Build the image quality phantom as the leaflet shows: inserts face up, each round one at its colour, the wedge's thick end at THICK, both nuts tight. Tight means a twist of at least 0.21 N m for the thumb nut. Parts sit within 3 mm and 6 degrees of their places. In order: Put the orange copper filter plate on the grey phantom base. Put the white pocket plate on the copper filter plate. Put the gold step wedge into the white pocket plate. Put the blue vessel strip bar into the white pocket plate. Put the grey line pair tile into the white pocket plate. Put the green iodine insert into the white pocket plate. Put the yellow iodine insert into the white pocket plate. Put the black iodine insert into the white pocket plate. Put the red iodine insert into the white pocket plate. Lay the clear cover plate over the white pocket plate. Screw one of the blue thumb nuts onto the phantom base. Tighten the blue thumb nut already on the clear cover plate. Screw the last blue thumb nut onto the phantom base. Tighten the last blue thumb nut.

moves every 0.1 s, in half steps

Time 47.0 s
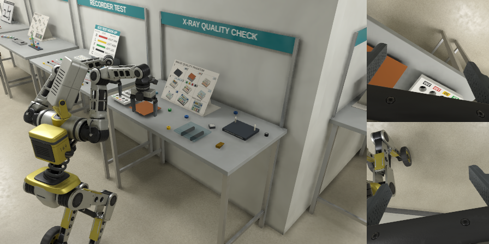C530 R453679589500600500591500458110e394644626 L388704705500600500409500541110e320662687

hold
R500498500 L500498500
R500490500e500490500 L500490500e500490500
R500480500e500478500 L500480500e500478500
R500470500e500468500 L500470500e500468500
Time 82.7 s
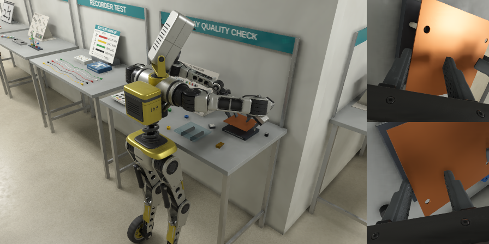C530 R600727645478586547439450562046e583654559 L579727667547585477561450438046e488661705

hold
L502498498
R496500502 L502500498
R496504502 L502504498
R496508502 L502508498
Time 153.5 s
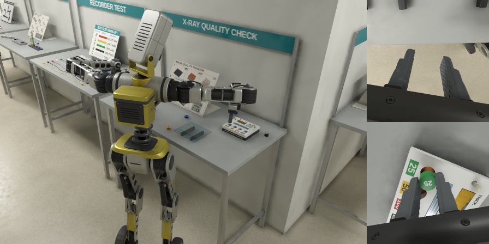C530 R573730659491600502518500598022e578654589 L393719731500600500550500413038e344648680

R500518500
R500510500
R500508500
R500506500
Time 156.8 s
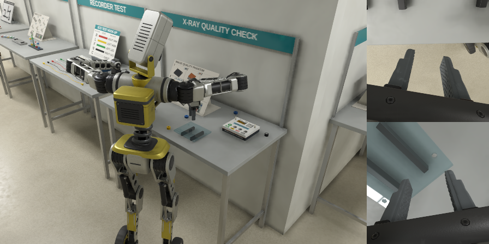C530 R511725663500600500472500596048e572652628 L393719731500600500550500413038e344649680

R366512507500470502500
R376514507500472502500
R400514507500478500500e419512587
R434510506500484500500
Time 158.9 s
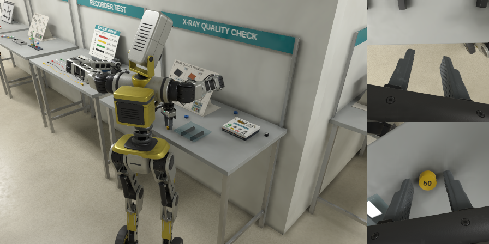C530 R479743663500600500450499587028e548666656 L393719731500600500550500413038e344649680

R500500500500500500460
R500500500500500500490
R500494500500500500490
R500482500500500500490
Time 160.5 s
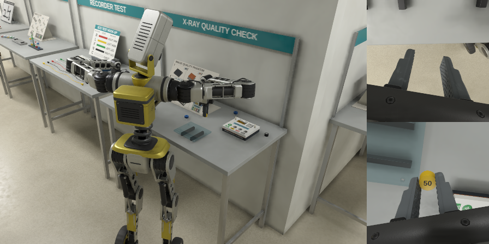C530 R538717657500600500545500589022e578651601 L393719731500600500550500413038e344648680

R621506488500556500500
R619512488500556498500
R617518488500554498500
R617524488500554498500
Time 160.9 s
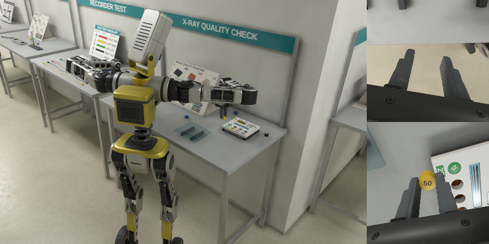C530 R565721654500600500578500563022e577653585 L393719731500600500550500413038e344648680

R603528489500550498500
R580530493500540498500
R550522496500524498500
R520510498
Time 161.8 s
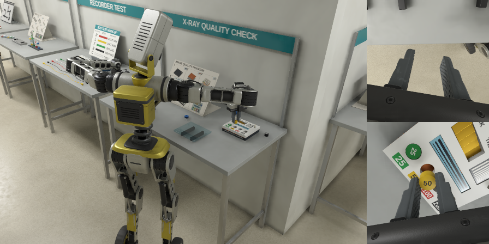C530 R580726653500600500591500541022e577654583 L393719731500600500550500413038e344648680

R500516498512500505500
R500532496523500510500
R499528494517500507500
R500518498
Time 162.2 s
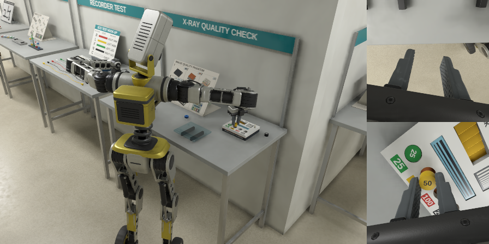C530 R580731652496599510591500541022e576654578 L393719731500600500550500413038e344648680

R500512502
R500508500
R500506498
hold
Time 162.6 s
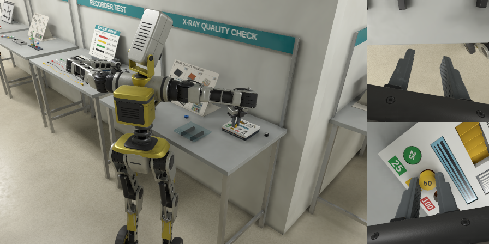C530 R580733652496599511591499541022e576654578 L393719731500600500550500413038e344648680

R502502498
R502500498
R500500498494500499500
R500502498486500495500
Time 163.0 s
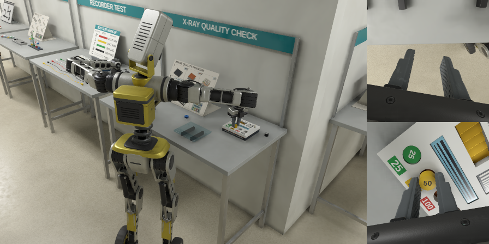C530 R580733652497600509591499541022e576654579 L393719731500600500550500413038e344648680

R500504500485500493500
R500506502489500493500
R500508502494500497500
R500508502
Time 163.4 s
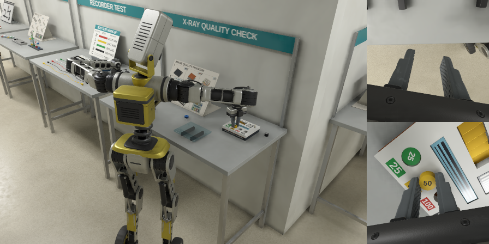C530 R580734652501600500591499541022e577655584 L393719731500600500550500413038e344648680

hold
hold
R498500500
hold
R500500500500500500526
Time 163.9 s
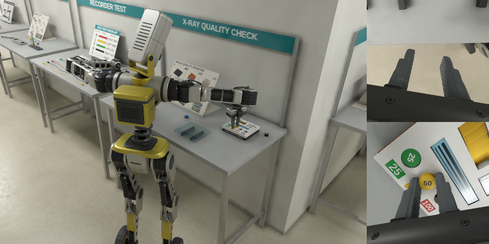C530 R580735652501600500591499541024e577655585 L393719731500600500550500413038e344648680

hold
hold
hold
R500498500
R500488500
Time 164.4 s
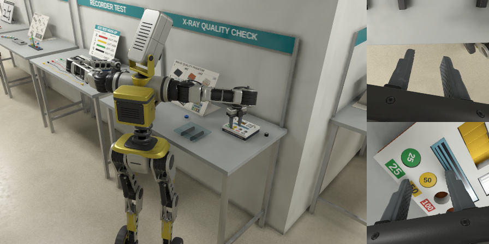C530 R580735652501600500591499541048e577655585 L393719731500600500550500413038e344648680

R502474500
R514452497500504500500
R531436491500508500500
R565434482500514500500
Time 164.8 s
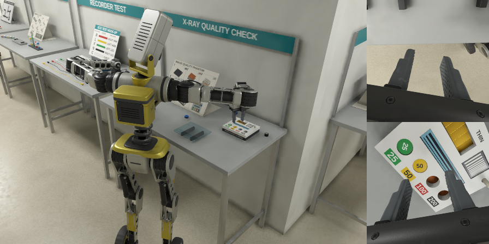C530 R585723651501600500593499537048e577654581 L393719731500600500550500413038e344648680

R594444474500520500500
R612470468500522500500
R620496468500524500500
R620522468498524500500
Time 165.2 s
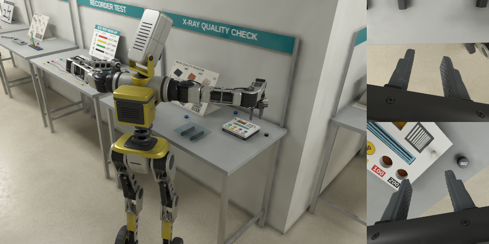C530 R610718644500600500598500520048e576653580 L393719731500600500550500413038e344648680

R610540471500522500500
R586548477500518498500
R559546485500514496500
R530530493
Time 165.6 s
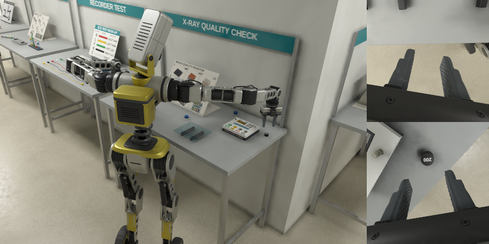C530 R627727639500600500600500507048e578655588 L393719731500600500550500413038e344648680

R510512499500502498500
R500502500
hold
R500506502
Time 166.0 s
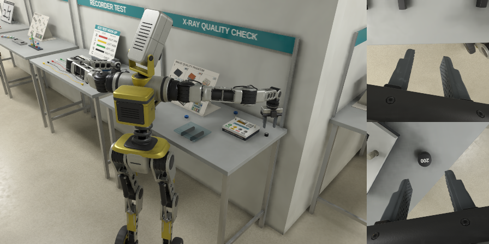C530 R627728639501600500600499507048e578655589 L393719731500600500550500413038e344648680

R497534514
R494560523
R495558516
R501544506
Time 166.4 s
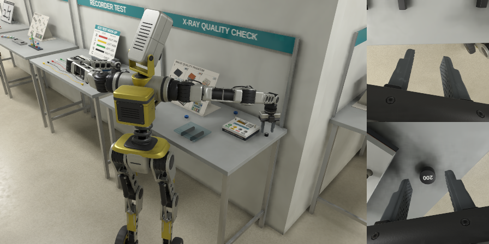C530 R626739643501600500600499507048e578658594 L393719731500600500550500413038e344648680

R500528500
R500518500
hold
R500502500
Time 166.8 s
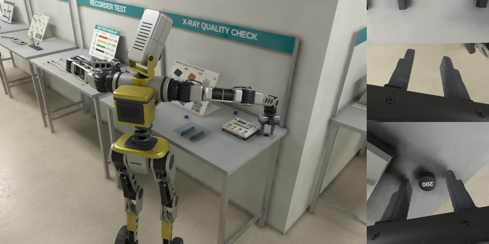C530 R626742643501600500600499507048e578659596 L393719731500600500550500413038e344648680

R500500500
hold
R500500500500500500460
R500500500500500500460
R500500500500500500460
R500500500500500500477
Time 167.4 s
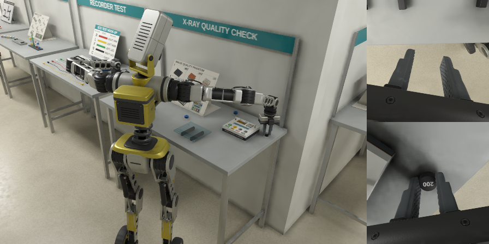C530 R626743643501600500600499507023e578659596 L393719731500600500550500413038e344648680

R500498500
R500488500
R498474500
R494456499500498500500
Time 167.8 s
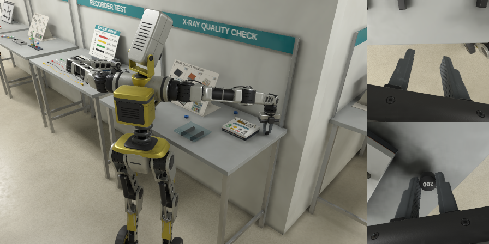C530 R626739643501600500600499507023e578658595 L393719731500600500550500413038e344648680

R490438499500494500500
R472422498500484502500
R451416496500474502500
R429432492498472500500
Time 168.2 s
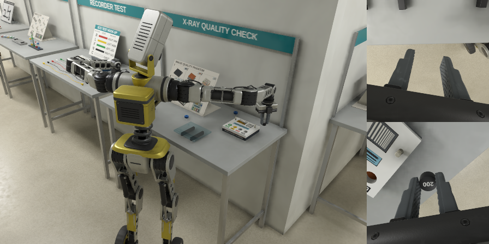C530 R618722642501600501598499521023e577654585 L393719731500600500550500413038e344648680

R411456490498472500500
R403490490500470502500
R403520490500472502500
R425538492500478502500
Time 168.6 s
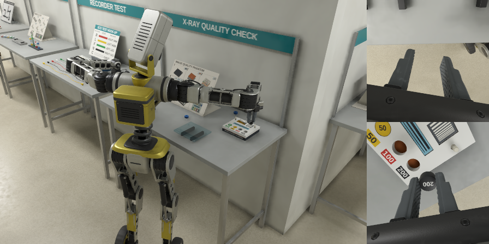C530 R598721640501600501591498541023e574652573 L393719731500600500550500413038e344648680

R451542494500482502500
R476528498
hold
hold
R500500500
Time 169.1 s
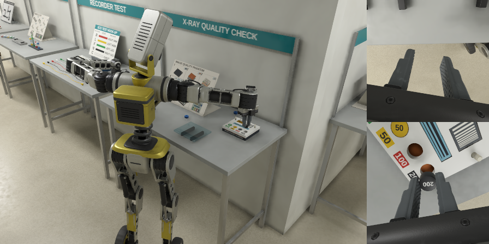C530 R593726639501600501589499546023e574652572 L393719731500600500550500413038e344648680

R500504500502498502500
R500518498511498507500
R500530496519500510500e492504477
R500528496515502507500
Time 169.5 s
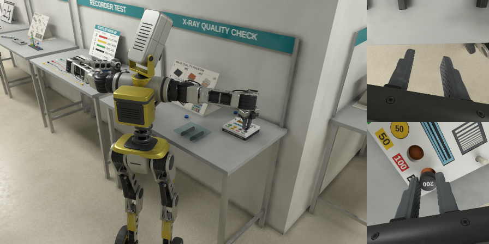C530 R593730639495599509588500547023e573652569 L393719731500600500550500413038e344649680

R500518498
R500510500
R500508500
R502506500
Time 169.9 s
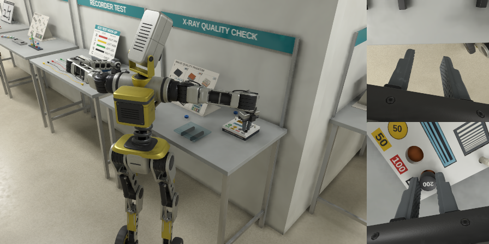C530 R593732639495599510589500546023e573653569 L393719731500600500550500413038e344649680

hold
R500502498
R500502496
R500502498494500497500
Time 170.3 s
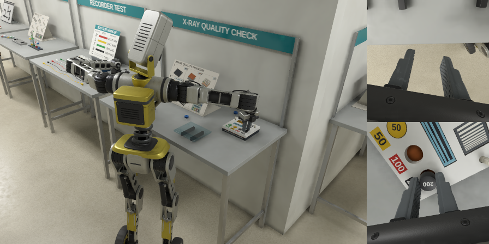C530 R593733638495599510589499546023e573653569 L393719731500600500550500413038e344649680

R500502498487500493500
R500504500485500493500
R500506500488500495500
R500510500494500497500
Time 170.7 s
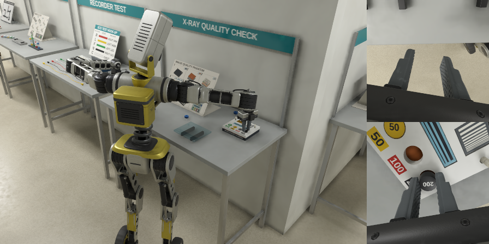C530 R593733639500600501588499547023e574653573 L393719731500600500550500413038e344649680

R500512500
R500508500
hold
hold
R500500500500500500513
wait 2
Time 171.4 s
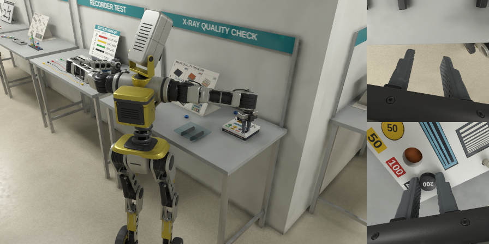C530 R593735639501600500589499547023e575654574 L393719731500600500550500413038e344649680

hold
hold
hold
R500498500
R500488500
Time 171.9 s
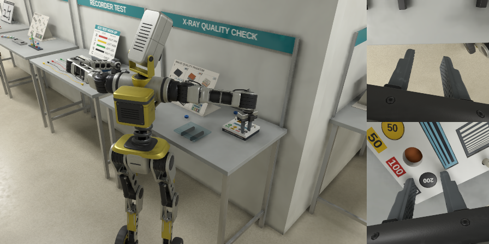C530 R593735639501600500589499547036e575654574 L393719731500600500550500413038e344649680

R498476500500498500500
R492460497500496500500
R479446490500492500500
R454446478500482500500
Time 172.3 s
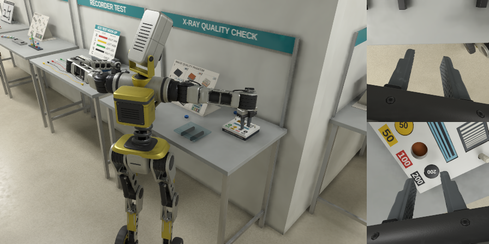C530 R591726638501600501587499550036e573652570 L393719731500600500550500413038e344649680

R429454468500472500500e477498448 Le498500500
R414472461500466500500
R410488460500466502500
R425496464498472502500
